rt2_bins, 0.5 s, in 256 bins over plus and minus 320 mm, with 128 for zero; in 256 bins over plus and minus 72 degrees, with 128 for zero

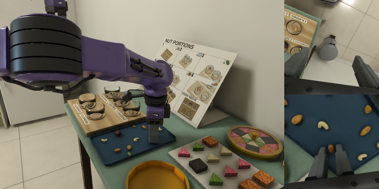R 548 -413 20, 0 -1 -100, 71 70 0, 21. L 492 109 303, 0 0 -100, 0 100 0, 94. Base. Camera 138 -781 413, 63 66 -41, 73 -68 3

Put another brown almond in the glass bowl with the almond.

0 128 128 128 128 128 128 232 128 128 128 128 128 128 0 128 128 128
